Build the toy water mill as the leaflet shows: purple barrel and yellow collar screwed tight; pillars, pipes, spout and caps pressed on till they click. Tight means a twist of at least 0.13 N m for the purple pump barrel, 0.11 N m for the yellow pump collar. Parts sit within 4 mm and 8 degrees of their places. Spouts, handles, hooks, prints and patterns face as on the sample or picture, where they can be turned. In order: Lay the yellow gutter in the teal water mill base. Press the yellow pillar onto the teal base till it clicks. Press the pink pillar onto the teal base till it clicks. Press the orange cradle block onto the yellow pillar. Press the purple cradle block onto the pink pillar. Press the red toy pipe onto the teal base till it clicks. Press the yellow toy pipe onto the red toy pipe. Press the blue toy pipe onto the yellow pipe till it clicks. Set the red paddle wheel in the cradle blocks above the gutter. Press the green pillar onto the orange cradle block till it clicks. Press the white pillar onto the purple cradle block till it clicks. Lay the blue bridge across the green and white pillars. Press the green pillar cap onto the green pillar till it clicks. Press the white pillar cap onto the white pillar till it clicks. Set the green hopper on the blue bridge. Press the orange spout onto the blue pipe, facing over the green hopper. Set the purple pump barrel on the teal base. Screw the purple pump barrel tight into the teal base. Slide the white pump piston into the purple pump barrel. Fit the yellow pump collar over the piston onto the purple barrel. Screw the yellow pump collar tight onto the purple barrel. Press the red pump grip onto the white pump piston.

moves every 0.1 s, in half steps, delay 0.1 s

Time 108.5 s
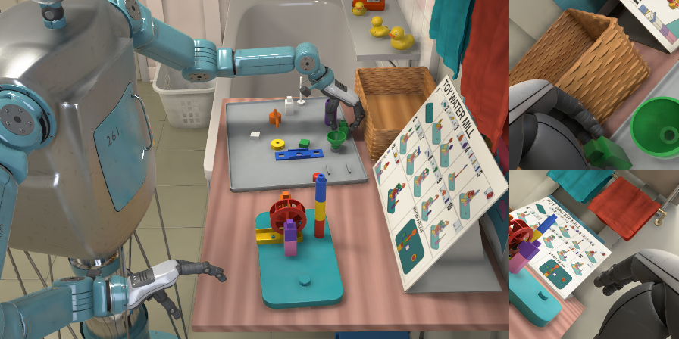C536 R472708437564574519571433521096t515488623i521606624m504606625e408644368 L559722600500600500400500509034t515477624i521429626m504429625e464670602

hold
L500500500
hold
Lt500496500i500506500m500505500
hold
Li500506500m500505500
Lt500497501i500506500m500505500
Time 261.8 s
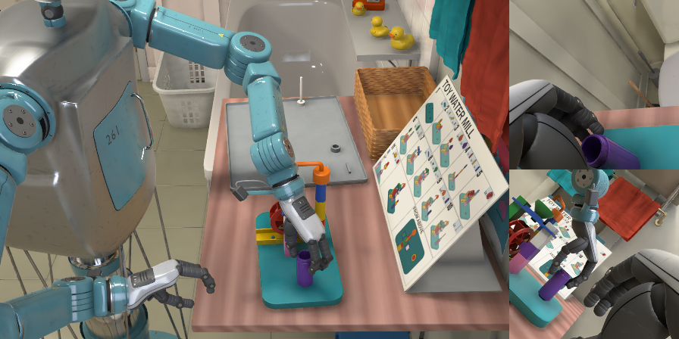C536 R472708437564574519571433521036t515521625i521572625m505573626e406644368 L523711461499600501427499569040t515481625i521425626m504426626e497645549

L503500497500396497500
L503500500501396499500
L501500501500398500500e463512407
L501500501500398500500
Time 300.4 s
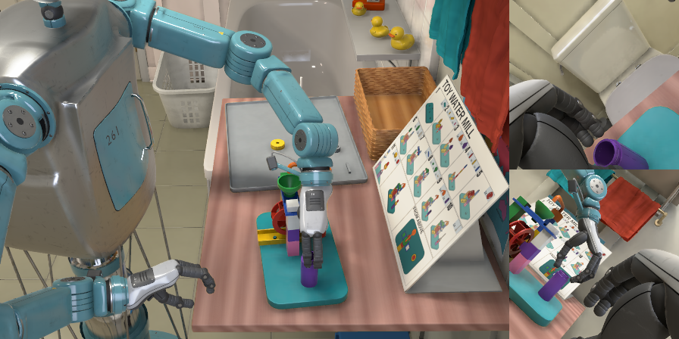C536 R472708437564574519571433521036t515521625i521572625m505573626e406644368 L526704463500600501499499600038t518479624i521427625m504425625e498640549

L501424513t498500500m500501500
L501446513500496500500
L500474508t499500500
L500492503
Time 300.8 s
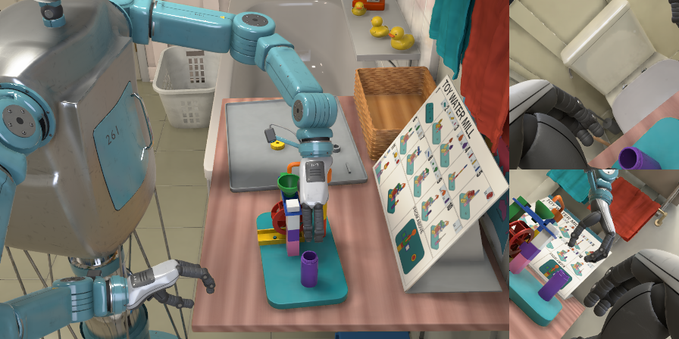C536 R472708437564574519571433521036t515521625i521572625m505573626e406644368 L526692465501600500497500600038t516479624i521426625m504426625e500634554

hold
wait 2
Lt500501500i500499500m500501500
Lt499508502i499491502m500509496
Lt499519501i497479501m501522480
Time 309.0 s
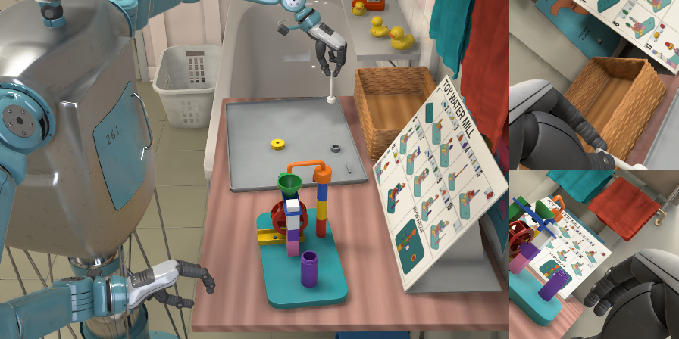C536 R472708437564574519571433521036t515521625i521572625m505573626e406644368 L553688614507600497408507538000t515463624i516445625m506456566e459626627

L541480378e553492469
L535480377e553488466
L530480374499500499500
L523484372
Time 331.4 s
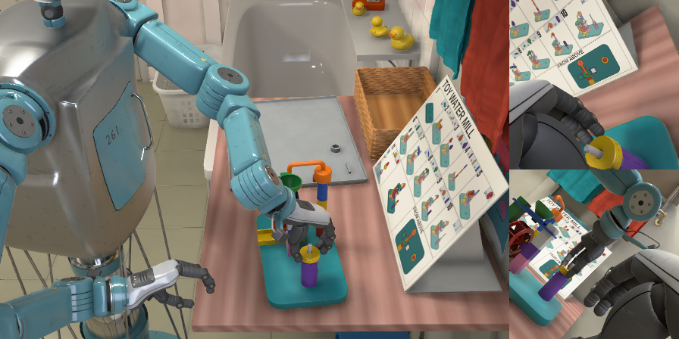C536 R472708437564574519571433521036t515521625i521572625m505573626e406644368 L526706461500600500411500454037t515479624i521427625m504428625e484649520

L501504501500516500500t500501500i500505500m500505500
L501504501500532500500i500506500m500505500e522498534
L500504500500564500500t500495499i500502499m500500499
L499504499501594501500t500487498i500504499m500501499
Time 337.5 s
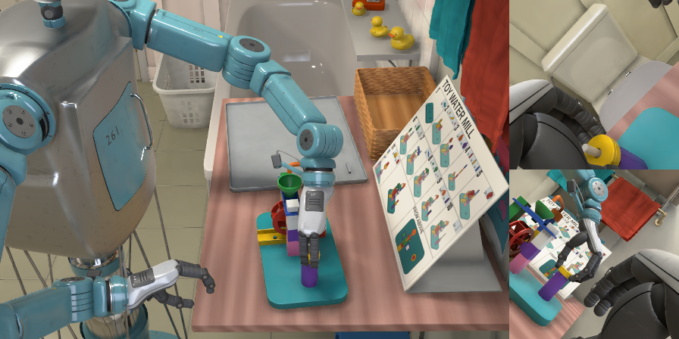C536 R472708437564574519571433521036t515521625i521572625m505573626e406644368 L525707462500600500512500599031t517477624i521431625m504431625e496645546

hold
L503498500500498500500t499487497i500509498m501505499
L501496499500496500500t500495499i500504500m500502500
Lt501500500i500499500m499500500
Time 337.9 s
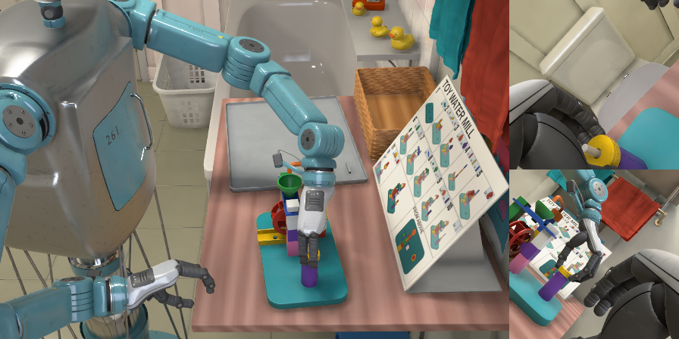C536 R472708437564574519571433521036t515521625i521572625m505573626e406644368 L525707462500600500512500599031t516477625i521431625m504430625e496645546

L501498499500496500500t500501500m500499500
L501498499500494500500t500501500i500498500m500498500
L500498500500488500500t500502500i500498500m500498500
L500500500500464500500t500505500i500495500m500496500
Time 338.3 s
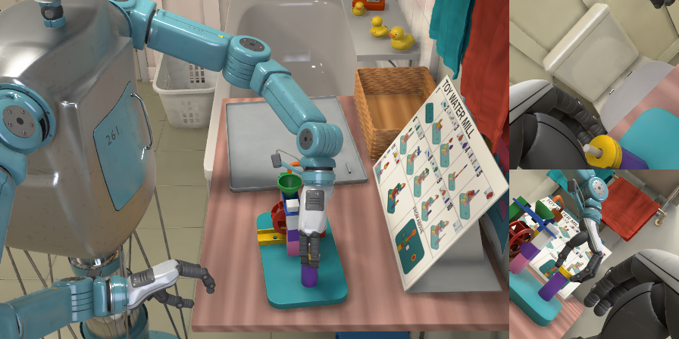C536 R472708437564574519571433521036t515521625i521572625m505573626e406644368 L525707462500600500508500600036t516479625i521429625m504429625e496645546

L500502500501440501500t499505500m500496500e504498531
L499502499500428500500t499503500m500496500e496522528
L497500497499418501500e485546516
L501498499500410500500i500499500
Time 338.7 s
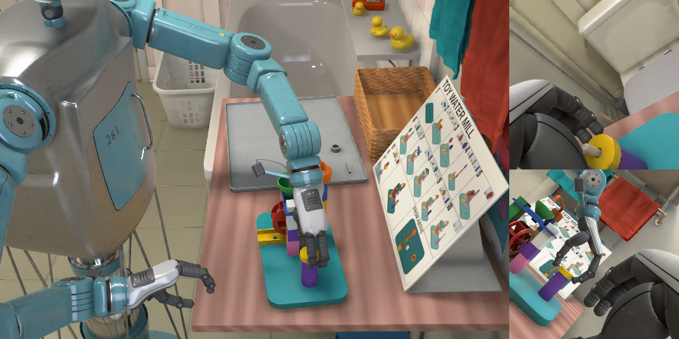C536 R472708437564574519571433521036t515521625i521572625m505573626e406644368 L525707462500600501466499594045t515484625i521424625m504424625e496646552

L504498499500402500500
L503500497499392499500m501500500
L503500497500384497500t500499500
L503500497501382499500e474504408
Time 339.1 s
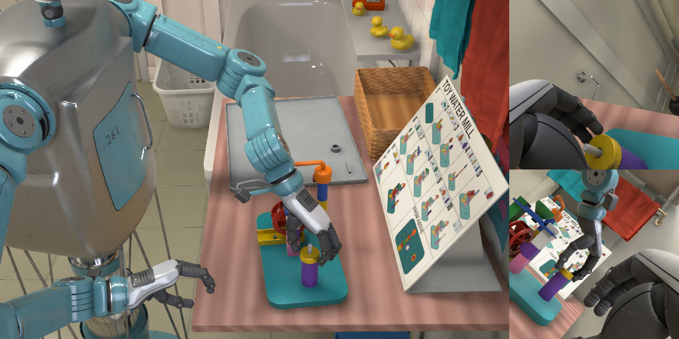C536 R472708437564574519571433521036t515521625i521572625m505573626e406644368 L525707461499600500412499547045t515484625i521424625m504423625e493654548

L503502500503382500500e475476394
L504500502501382499500e467466382
L501498501501402499500e463464399
L499498501501448499500
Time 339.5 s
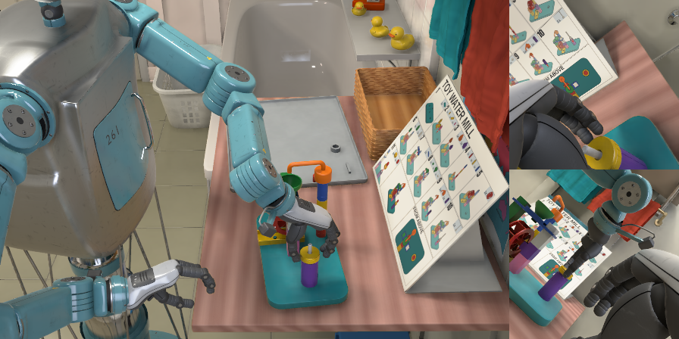C536 R472708437564574519571433521036t515521625i521572625m505573626e406644368 L526707461500600499406499466045t515483625i521424625m504423625e487652527

L499500501501484499500
hold
hold
Lt500497500i500502500m500502500
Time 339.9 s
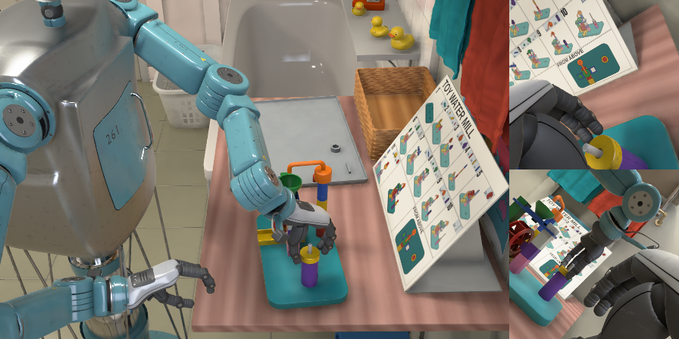C536 R472708437564574519571433521036t515521625i521572625m505573626e406644369 L526707462500600500412500453045t515483625i521424625m504423625e484649520

Lt500494500i500505500m500505500
L501498501501502501500m500505500
L501500501500506500500t500494500i500505500m500505500
L501502501500516500500t500499500i500505500m500505500
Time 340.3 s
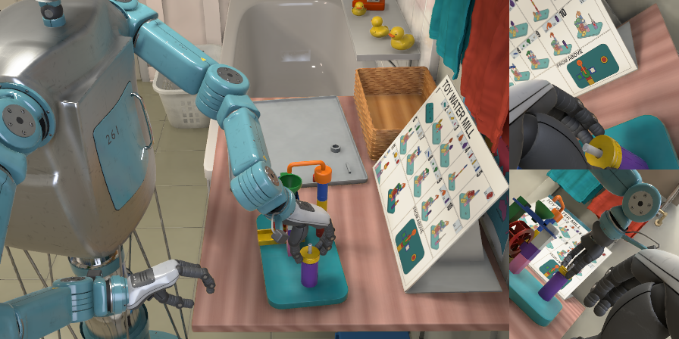C536 R472708437564574519571433521036t515521625i521572625m505573626e406644369 L526707461500600500411500454036t516479625i521428625m505428625e484649520

L500504500500532500500i500505500m500505500
L500504500500564500500t500495499i500501500m500501500e536500564
L500502500500594500500t500487497i500504499m500501499
L499502501501610501500t500481495i499507498m500503498
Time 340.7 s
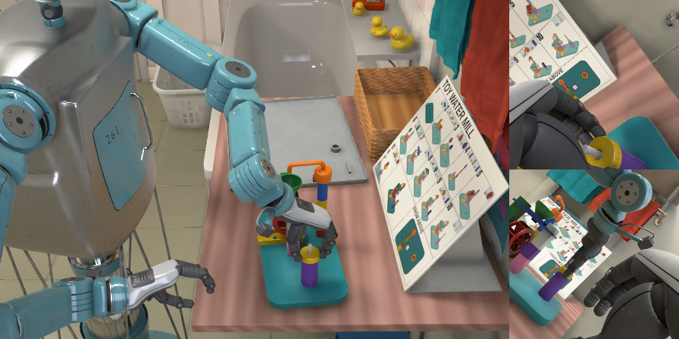C536 R472708437564574519571433521036t515521625i521572625m505573626e406644369 L526707461500600500401501486033t516479625i521431626m504431626e488649527

L499502501500612503500t500481495i499509497m500504498e536484594
L499502501499614501500t500483496
L500502503499612501500i500509498m500505499
L500502503499598501500e516464536
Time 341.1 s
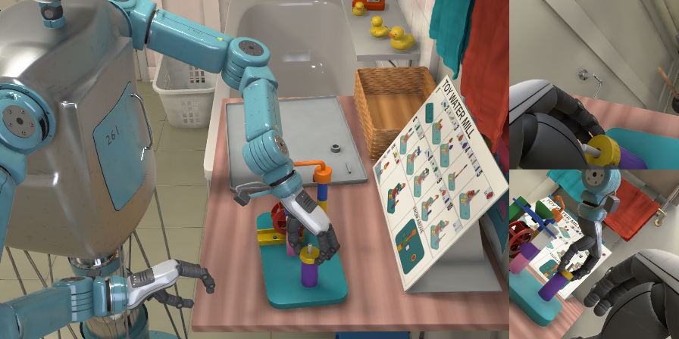C536 R472708437564574519571433521036t515521625i521572625m505573626e406644368 L525707461500600501422499563031t516476624i521431625m504430625e496646546

L501502501499582501500
L501502501500574500500
L503502503500572500500
L504502502500570500500
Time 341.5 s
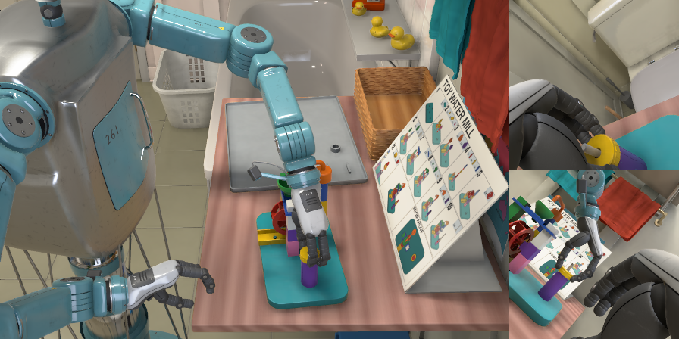C536 R472708437564574519571433521036t515521625i521572625m505573626e406644369 L525707462500600501471499596031t516476624i521430625m504430625e498641551

L503502500499568501500
L503502500499550501500
L501502499499524501500
hold
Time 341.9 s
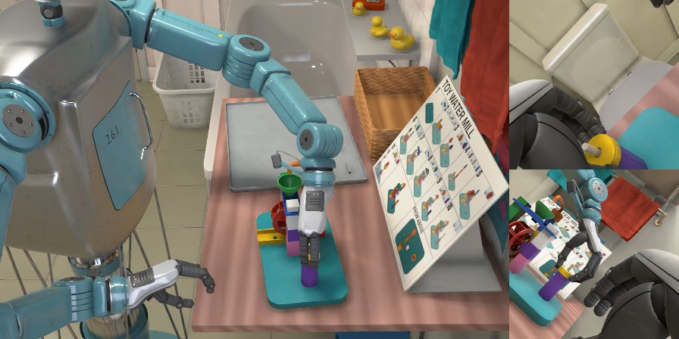C536 R472708437564574519571433521036t515521625i521572625m505573626e406644369 L525707462500600500511500599031t517476624i521430625m504430625e496644546

hold
L501498499t499486497i499509498
L501498499500498500500t499494499i500504499m500502499
L501498499t500501500i500499500m500499500
L501498499500496500500
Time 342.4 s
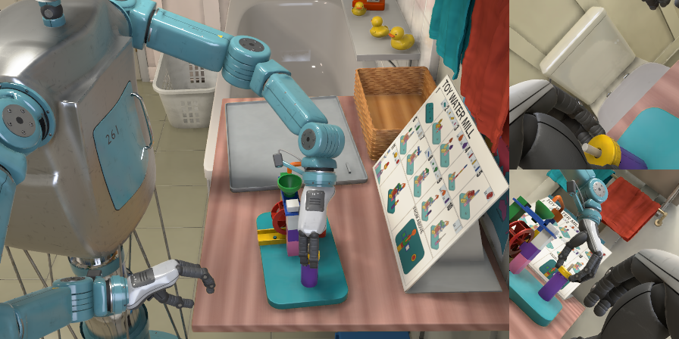C536 R472708437564574519571433521036t515521625i521572625m505573626e406644369 L525707462500600500512500599032t516477625i521430625m504430625e496645546

L500498500500494500500t500501500i500498500m500498500
L500498500500488500500t500501500i500498500m500497500
L501500499501466499500t500503500i500496500m500496500
L499500499500442500500t499505500i500495500m500496500
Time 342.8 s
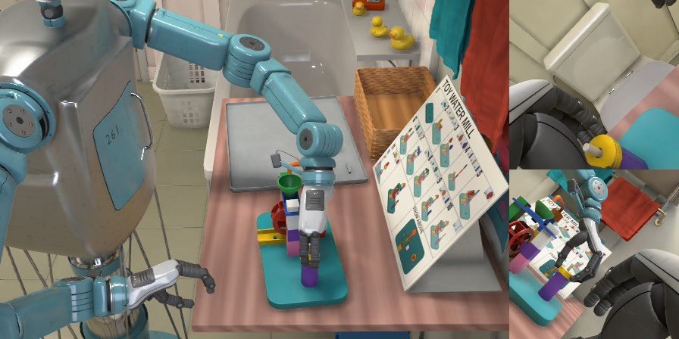C536 R472708437564574519571433521036t515521625i521572625m505573626e406644369 L525707462500600500507500600036t516479625i522428625m504428625e496644547

L497502500499430501500t499504500e503504530
L496500498499422501500t499502500e489542518
L500500497500414500500e481554503
L504498499501406499500
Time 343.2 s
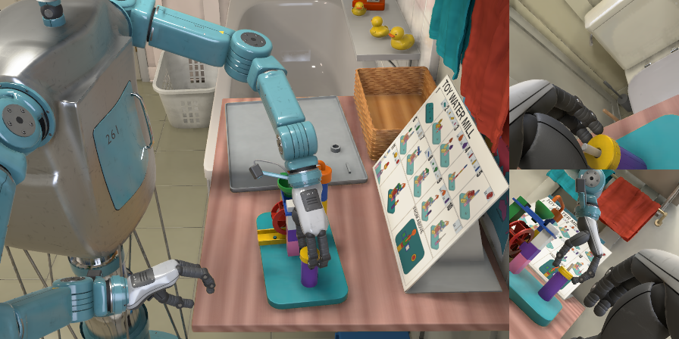C536 R472708437564574519571433521036t515521625i521572625m505573626e406644369 L525707462499600500461499592045t516483625i522423625m504424625e496646552

L504500499500394500500
L503500497499386499500
L503500497501382499500e475506412
L503500500501380499500e472488394
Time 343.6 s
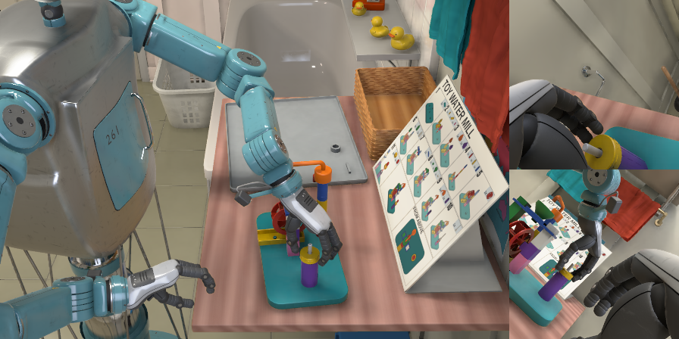C536 R472708437564574519571433521036t515521625i521572625m505573626e406644368 L525707461499600499405499532045t515483625i522423625m504424625e491654540

L503500500501382499500e464476385
L501500501503396500500
L499498501503438500500
hold
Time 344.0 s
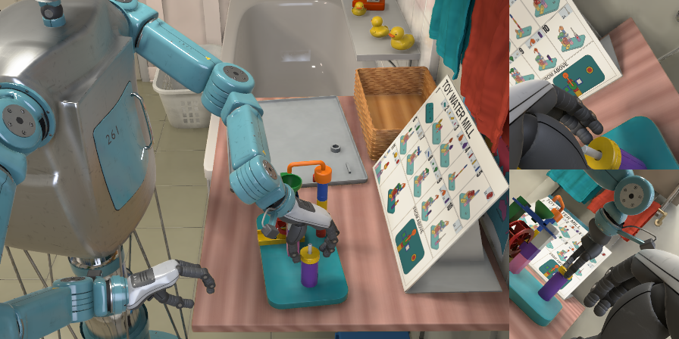C536 R472708437564574519571433521036t515521625i521572625m505573626e406644369 L526707461500600499408499462045t515483625i522423625m504424625e485650523

hold
hold
L500502500t500498500i500501500m500501500
Lt500494500i500505500m500505500
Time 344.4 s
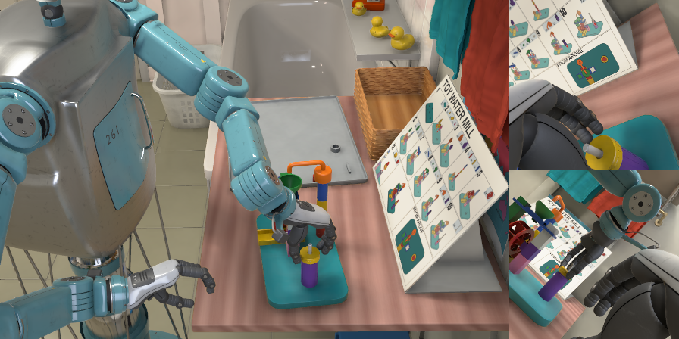C536 R472708437564574519571433521036t515521625i521572625m505573626e406644369 L526707462500600500412500453045t515483625i522423625m504424625e483650520

L501500501500502500500
L501500501500504500500t500494500i500505500m500505500
L500502500500516500500t499500500i500505500m500505500e512498516
L500504500500532500500i500505500m500505500
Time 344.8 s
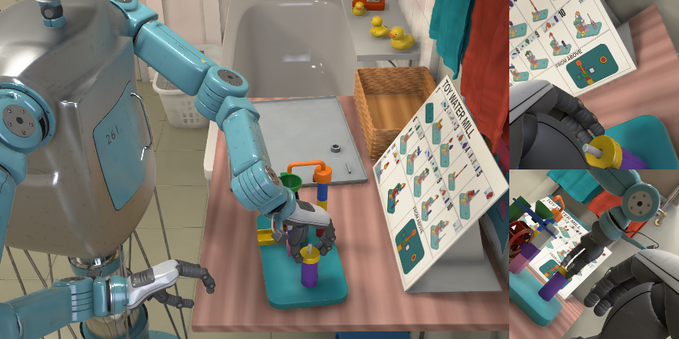C536 R472708437564574519571433521036t515521625i521572625m505573626e406644369 L526707462500600500411500455035t516479625i522428625m504429625e483650520

L501504501500564500500i500505500m500500499
L500504500500594500500t500493499i499501500m500500499e546500593
L497502500500610500500t501486497i499503499m500502499
L496502501501612501500t501481496i499507498m500505499
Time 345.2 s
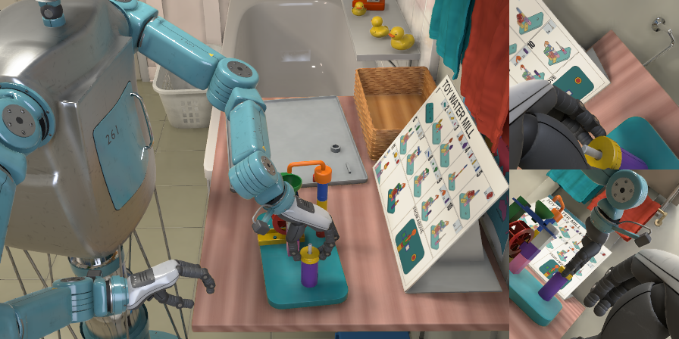C536 R472708437564574519571433521036t515521625i521572625m505573626e406644368 L526707461500600500400500506033t515479625i521431626m504430625e492650538

L499502501500612503500i500509498e528476582
L500502503500612503500i500510497m500506498
L500502503499598501500e518464541
L500502503499582501500
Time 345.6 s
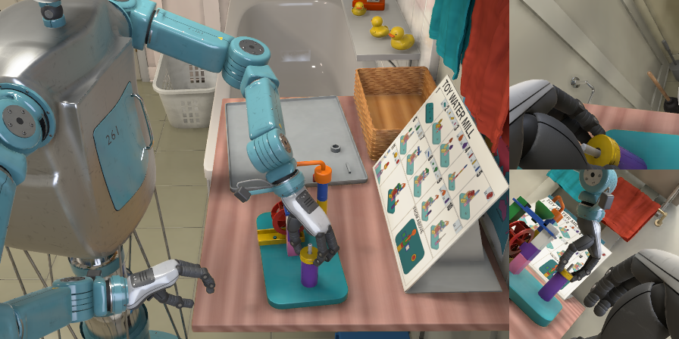C536 R472708437564574519571433521036t515521625i521572625m505573626e406644368 L525708461500600501429499570031t516476624i521431625m504430625e496646549

L503500503499574501500m501506499
L503500503500572500500
L503500503500570500500
L501502501500570500500
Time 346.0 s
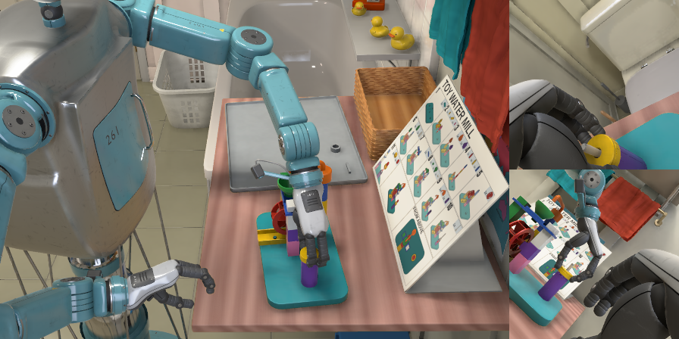C536 R472708437564574519571433521036t515521625i521572625m505573626e406644368 L525707462500600501477499597031t516476624i521431625m504430625e498642551

L503500500499550501500
L503500500499524501500
hold
hold
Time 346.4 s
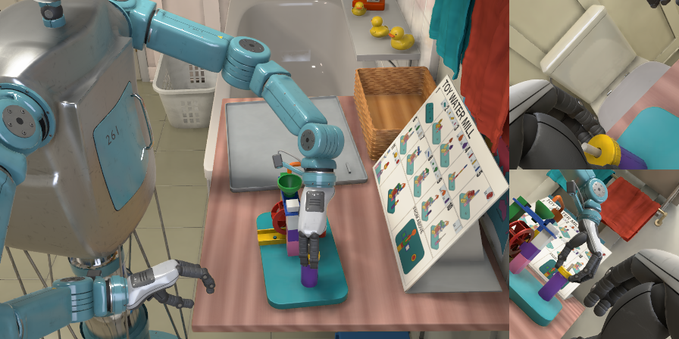C536 R472708437564574519571433521036t515521625i521572625m505573626e406644368 L525708462500600500512500599031t517476624i521431625m504431625e496645546

L500498500500498500500t499486497i499509498
Lt499494499i500504499m500503499
L501498499500498500500t500501500i500499500m500499500
L501498499500496500500
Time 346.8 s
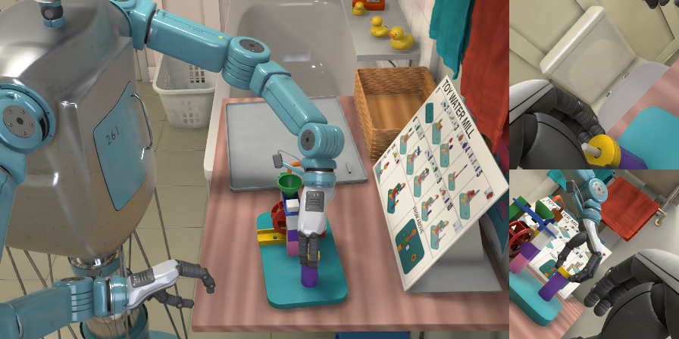C536 R472708437564574519571433521036t515521625i521572625m505573626e406644368 L525707462500600500512500599031t516477625i521431625m504430625e496645546

L500498500500494500500t500501500i500498500m500498500
L500498500500488500500t500501500i500498500m500498500
L500500500500464500500t500503500i500496500m500496500
L499500499500440500500t499505500i500495500m500495500e505498533
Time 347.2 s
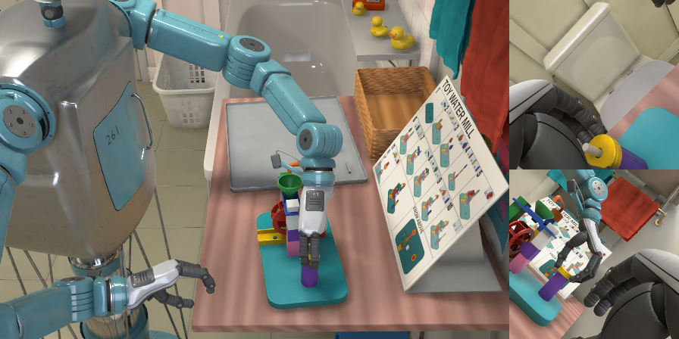C536 R472708437564574519571433521036t515521625i521572625m505573626e406644368 L525707462500600500507500600036t517479625i522428625m504428625e496645547

L499500499500428500500t499504500i500497500e497520530
L499500499499420501500e485544516
L501500499500412500500i500499500
L504500499500404500500t499500500
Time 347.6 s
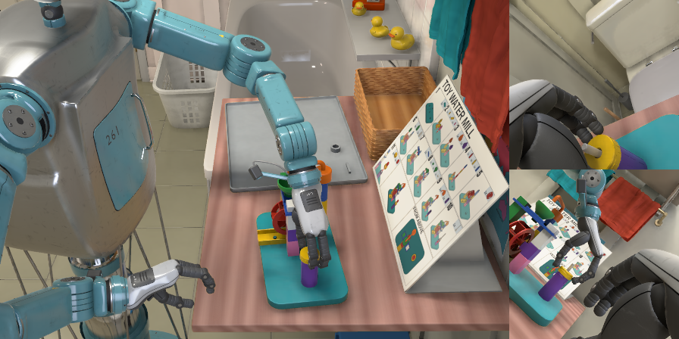C536 R472708437564574519571433521036t515521625i521572625m505573626e406644369 L525707462499600501452499588045t516483625i522424625m504423625e495650552

L503500497499394499500
L503500497500386497500
L501500499501382499500e475506409
L501500499503382500500e476480395
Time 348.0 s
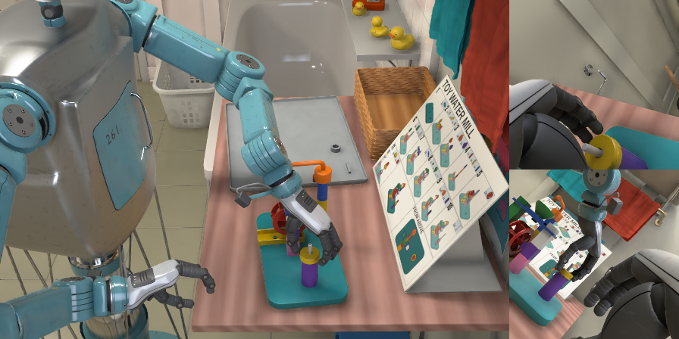C536 R472708437564574519571433521036t515521625i521572625m505573626e406644369 L526707461500600500408500540045t515483625i522423625m504423625e491655544

L503500500501382499500e467468385
L501500501501398499500e462464395
L499498501501442499500
hold
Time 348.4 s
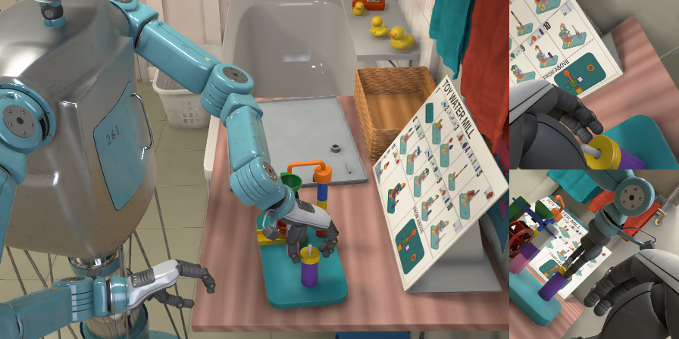C536 R472708437564574519571433521036t515521625i521572625m505573626e406644368 L526707461500600499408499460045t515483625i522423625m504423625e485650522

hold
L501500501
Lt500497500i499501500m500502500
Lt500494500i499505500m500505500
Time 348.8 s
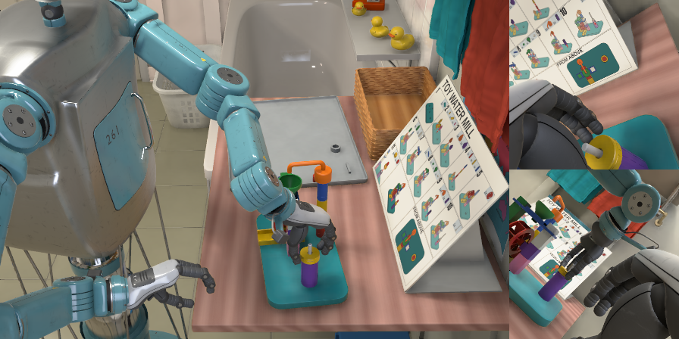C536 R472708437564574519571433521036t515521625i521572625m505573626e406644368 L526707462500600500412500453045t515483625i522423625m504423625e484649520

Lm500505500
L500500500500502500500t500494500i500504500m500505500
L500500500500504500500t500500499i500504500m500505500
L501502501500512500500i500504500m500505500
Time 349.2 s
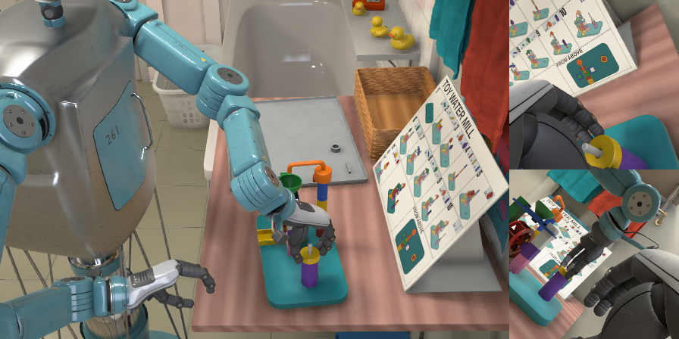C536 R472708437564574519571433521036t515521625i521572625m505573626e406644368 L526707461500600500411500454035t515478625i521428625m504429626e484649520

L501504501500526500500i500504500m500500499
L500504500500558500500t500496500i500501500m500501500
L499502499501590501500t500489498i500503499m500502499e545494586
L499502501501608501500t501484497i500507498m500505499
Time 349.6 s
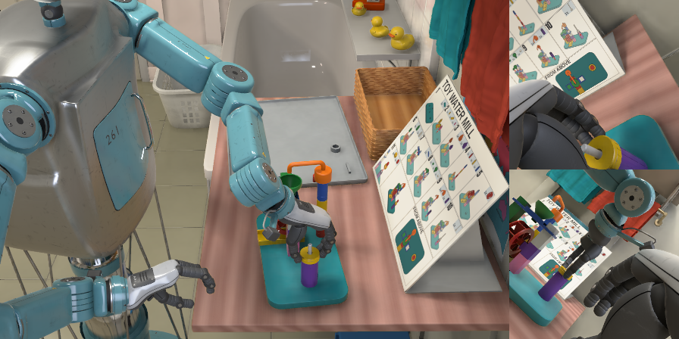C536 R472708437564574519571433521036t515521625i521572625m505573626e406644368 L526708461500600500403500474034t516480624i521431625m504430625e487650527

L499502501499612501500t500483496i500508498m500506498
L499500501499612501500i500508498e529478587
L499502501500612500500
L500502503500600500500i500509498e518466541
